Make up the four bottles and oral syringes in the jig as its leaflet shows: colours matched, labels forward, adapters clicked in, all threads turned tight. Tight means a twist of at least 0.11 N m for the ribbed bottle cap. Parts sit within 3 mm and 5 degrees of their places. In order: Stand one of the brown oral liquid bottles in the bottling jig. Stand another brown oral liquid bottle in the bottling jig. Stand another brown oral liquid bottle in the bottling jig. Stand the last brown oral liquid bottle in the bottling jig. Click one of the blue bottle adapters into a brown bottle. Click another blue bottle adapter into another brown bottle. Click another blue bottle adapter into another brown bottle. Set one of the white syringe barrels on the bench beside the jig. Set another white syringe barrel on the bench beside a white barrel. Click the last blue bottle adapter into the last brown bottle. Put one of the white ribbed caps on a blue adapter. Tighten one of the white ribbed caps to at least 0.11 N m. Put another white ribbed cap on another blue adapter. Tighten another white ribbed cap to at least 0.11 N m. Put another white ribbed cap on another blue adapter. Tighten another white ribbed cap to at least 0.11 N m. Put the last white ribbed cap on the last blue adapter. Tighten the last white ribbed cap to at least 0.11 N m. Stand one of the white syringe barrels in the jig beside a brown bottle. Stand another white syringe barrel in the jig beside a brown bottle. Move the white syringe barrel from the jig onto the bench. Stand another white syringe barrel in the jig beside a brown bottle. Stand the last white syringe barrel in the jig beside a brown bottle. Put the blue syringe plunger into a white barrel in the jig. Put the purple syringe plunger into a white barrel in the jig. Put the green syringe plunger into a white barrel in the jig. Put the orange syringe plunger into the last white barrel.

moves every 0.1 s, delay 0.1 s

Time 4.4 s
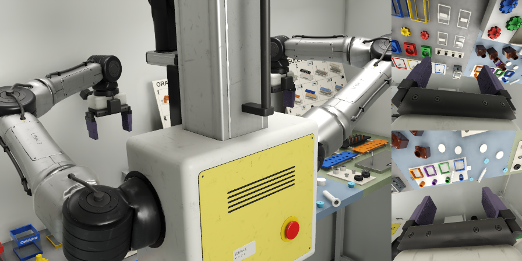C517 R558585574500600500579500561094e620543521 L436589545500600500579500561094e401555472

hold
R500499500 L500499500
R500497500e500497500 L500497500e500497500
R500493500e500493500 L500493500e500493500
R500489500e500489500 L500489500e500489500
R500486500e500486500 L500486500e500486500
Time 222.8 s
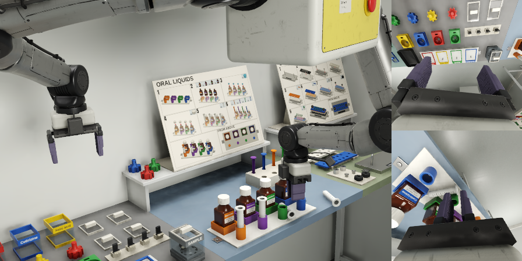C517 R567644544501600493521493402017e609575482 L425588496500600500593500537094e415506423

hold
R501510500
R501520500500499500500
R501524501
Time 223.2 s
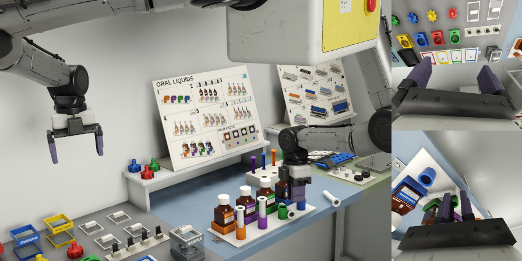C517 R567647544501600493521493402017e609575482 L425588496500600500593500537094e415506423

R500522501
R500513500
R500504500
hold
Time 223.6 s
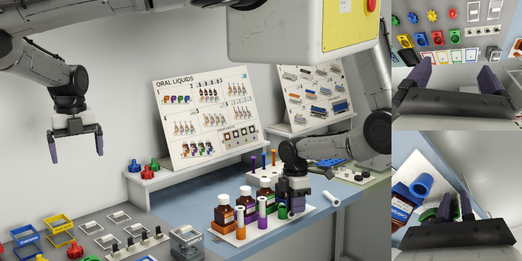C517 R567655544501600493522493403017e607576485 L425588496500600500593500537094e415506423

R501500500500500500483
R500500500
hold
hold
hold
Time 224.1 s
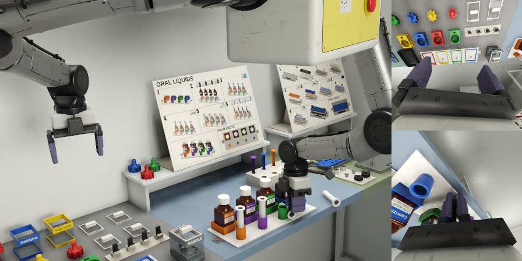C517 R567655545501600493522493403003e607576485 L425588496500600500593500537094e415506423

hold
hold
hold
R500486500e506498498
R501473498
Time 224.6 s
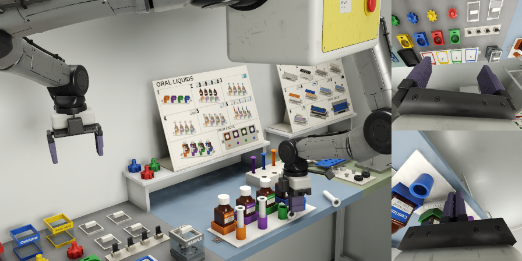C517 R567654544501600493521493403002e607576485 L425588496500600500593500537094e415506423

R506470491
R513474485
R528482496500497499500
R541490515501494500500e533491510
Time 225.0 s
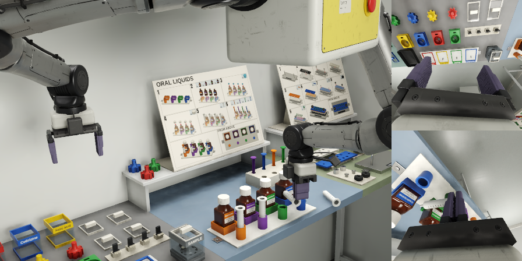C517 R573642541502600493523493403002e614572479 L425588496500600500593500537094e415506423

R548495530500493500500e537493523
R548498535500493500500e535495529
R538501542500491500500e528499537
R529503549500488500500e521502545
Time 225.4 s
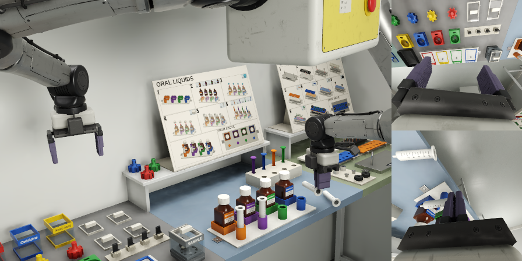C517 R590641554502600494532493406002e626570487 L425588496500600500593500537094e415506423

R514505556500487500500e511506553
R502507558500486500500
R496509558501486500500
R496512554501486500500
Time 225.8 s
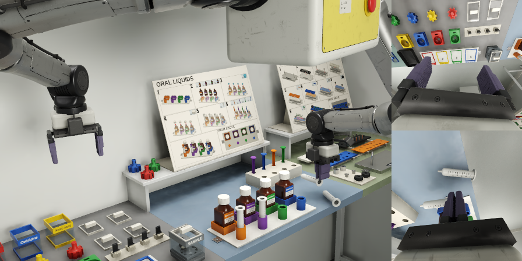C517 R594644581503600494553493415002e630573515 L425588496500600500593500537094e415506423

R497521538500490500500
R498526521500495499500
R499519506
R500507501501499500500
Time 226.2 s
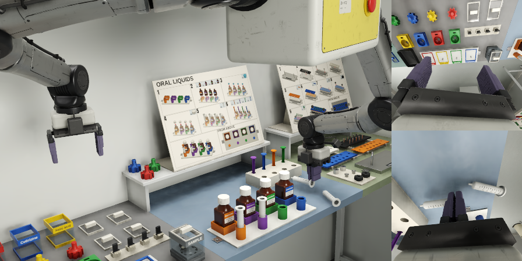C517 R593653592505600495561493421002e624575527 L425588496500600500593500537094e415506423

hold
R500500500500500500500
hold
R500505499
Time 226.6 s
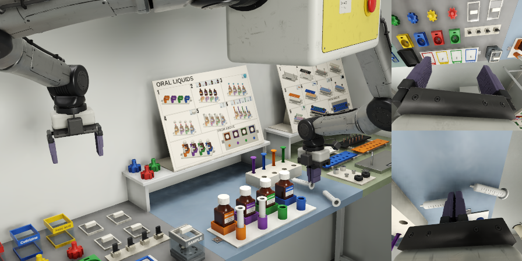C517 R593653592504600495561493421002e624575527 L425588496500600500593500537094e415506423

R500509499
R500509499
R499505501
R500502500
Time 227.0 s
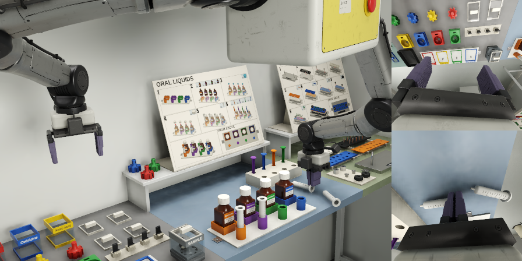C517 R593656592504600495561493421002e623575528 L425588496500600500593500537094e415506423

R500501500
hold
hold
R500500500500500500515
hold
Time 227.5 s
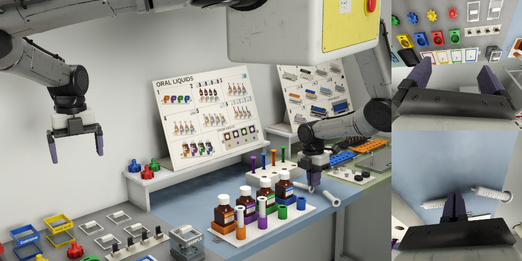C517 R593656592504600495561493421002e623575528 L425588496500600500593500537094e415506423

hold
hold
hold
hold
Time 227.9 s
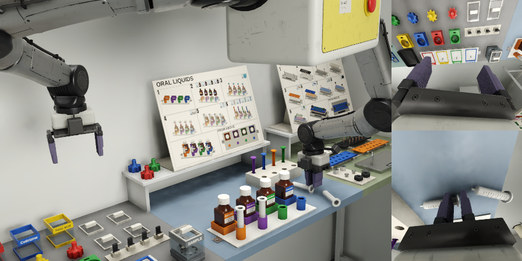C517 R593656592504600495561493421017e623575528 L425588496500600500593500537094e415506423

R500489500501496499516
R499478501503489498500
R499478504508476495500
R497486505512464492500e524485505
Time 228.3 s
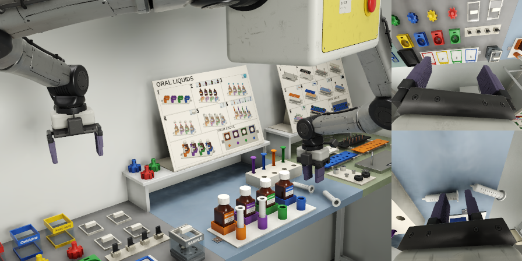C517 R592649593508600502574495433033e628573527 L425588496500600500593500537094e415506423

R495492505515458492500e526483506
R494494506516457494500e526482505
R494495505517456497500
R492495505517456500500
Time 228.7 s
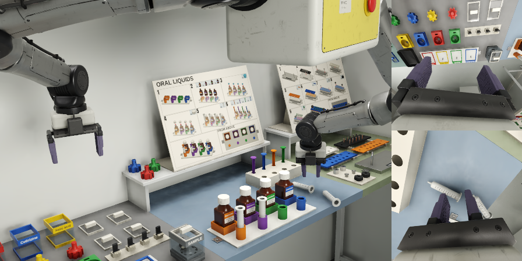C517 R590646595506595531599497490033e639565530 L425588496500600500593500537094e415506423

R491498505516456503500
R490501504516458506500
R492504503513463507500
R493507501509471506500
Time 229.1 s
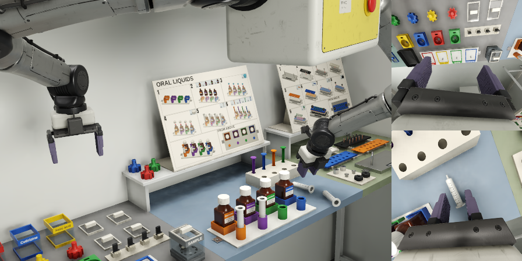C517 R586647596475585546587500549033e647556535 L425588496500600500593500537094e415506423

R496504502505484504500
hold
R500501499
R500501500500500500500
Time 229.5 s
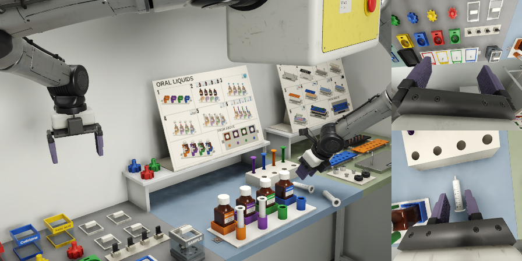C517 R585648597465582545579500561033e648555538 L425588496500600500593500537094e415506423

R500500500
R500501500
R499510500
R499520500
R498525500
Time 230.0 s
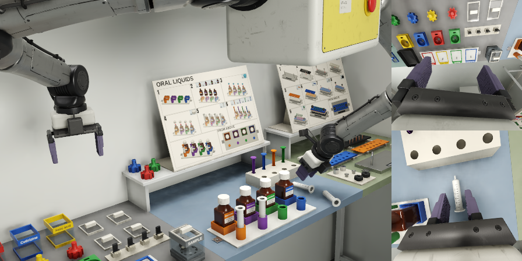C517 R585651597465582545579500561033e646557538 L425588496500600500593500537094e415506423

R499523500
R500513500
R501504500
R501500500
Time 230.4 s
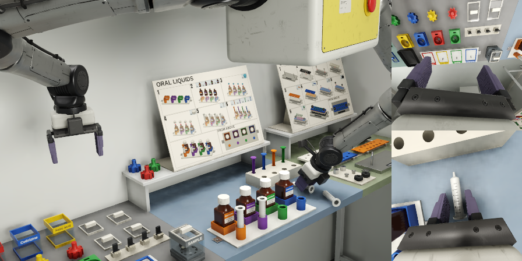C517 R584658597465582545579500561033e642561538 L425588496500600500593500537094e415506423

R500500500500501500467
hold
R500500500500500500500
hold
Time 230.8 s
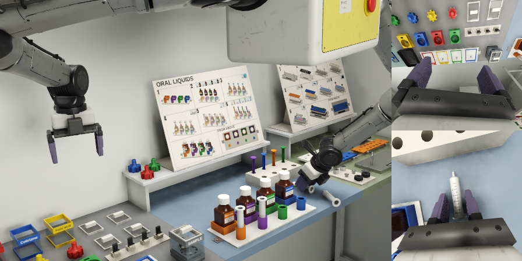C517 R584658597465582546580500560033e641561537 L425588496500600500593500537094e415506423

hold
hold
hold
hold
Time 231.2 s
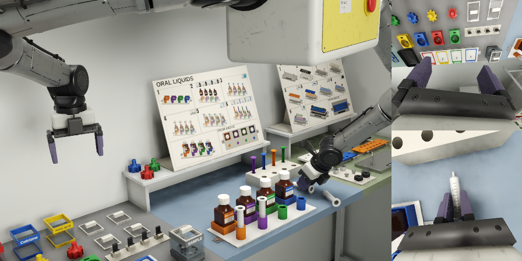C517 R584658597465582546580500561016e641561537 L425588496500600500593500537094e415506423

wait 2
R499485497497505498500
R498468493493511495500e517484502
R496457486486518493500e519481505
R493452480481525492500e513486505
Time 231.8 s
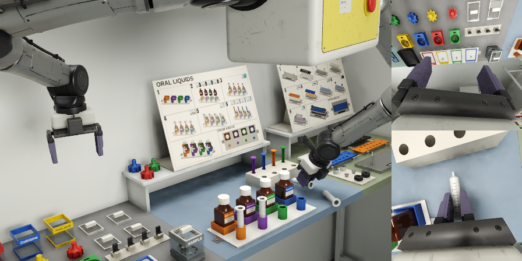C517 R584650595474587543586500551016e647556538 L425588496500600500593500537094e415506423

R490456473477529492500
R488462470474531494500
R486471468473532497500
R484478467473532500500
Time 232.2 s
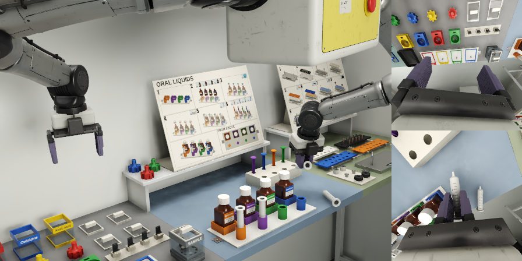C517 R580632583497599517599501511016e647556538 L425588496500600500593500537094e415506423

R481484465473531503500
R480489464473531506500
R479494465474532509500
R478497466476532512500
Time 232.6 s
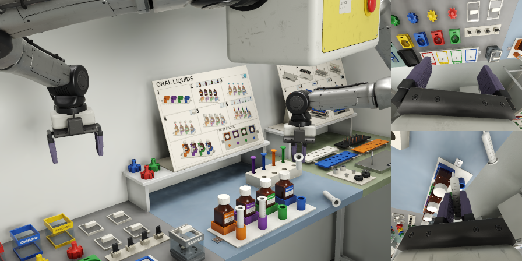C517 R573625568492597479593500464016e641564529 L425588496500600500593500537094e415506423

R477499466478531515500
R477502467481531517500
R478510470483531520500
R480518474485530521500
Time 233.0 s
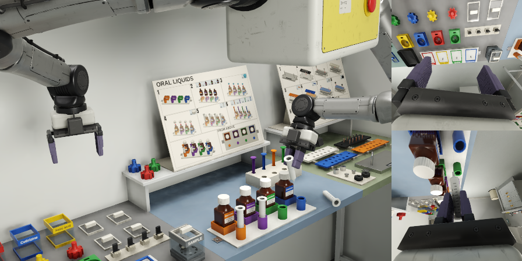C517 R563626554457582462567500426016e634569509 L425588496500600500593500537094e415506423

R485524481489525517500
R490525488494518512500
R495516495498509506500
R498505499499503502500
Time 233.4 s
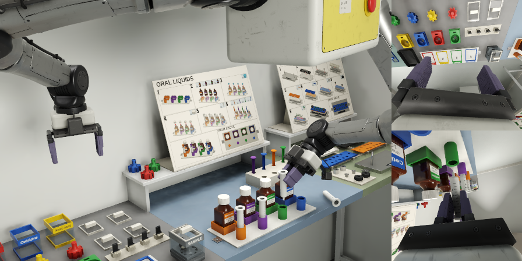C517 R558635546429563470539500408016e627572496 L425588496500600500593500537094e415506423

R500500501
hold
hold
R500502500501500500500
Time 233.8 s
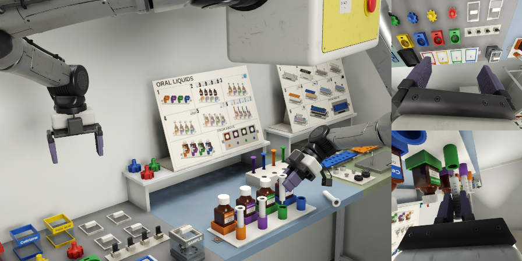C517 R558636546428563470538500408016e627572496 L425588496500600500593500537094e415506423

R501505500
R501505500501500500500
R500504500
R500507500
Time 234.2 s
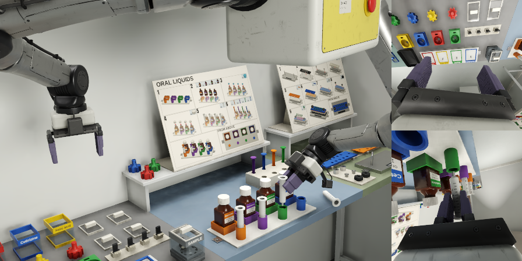C517 R558638546428563471538501408016e626572496 L425588496500600500593500537094e415506423

R500510500
R500511500
R500510500
R500506500
